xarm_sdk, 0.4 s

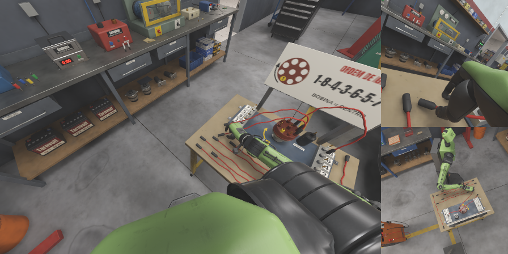R 418 -347 61, 37 4 -93, 92 -10 37, 9, tips 15 30 124, 15 65 125, 6 43 74, -10 40 66. Base. Head -18 56. Camera 117 -23 698, 53 -17 -83, -31 -95 0
arm.set_servo_cartesian([417.8, -347.1, 61.5, 158.3, -4.5, 85.5])
arm.set_gripper_position(84)
arm.move_thumb(14.9, 29.6, 124.3)
arm.move_index(15.0, 64.7, 125.4)
arm.move_middle(6.1, 43.5, 74.0)
arm.move_ring(-10.1, 40.1, 66.5)
base.move(0.0, 0.0, 0.0)
head.move(-18.1, 56.0)

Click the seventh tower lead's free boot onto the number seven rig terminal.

arm.set_servo_cartesian([427.8, -337.2, 41.6, 155.9, -4.8, 85.5])
arm.set_gripper_position(109)
arm.move_thumb(14.9, 27.6, 124.3)
arm.move_index(15.0, 66.7, 125.4)
arm.move_middle(6.0, 43.7, 74.0)
arm.move_ring(-10.2, 40.3, 65.8)
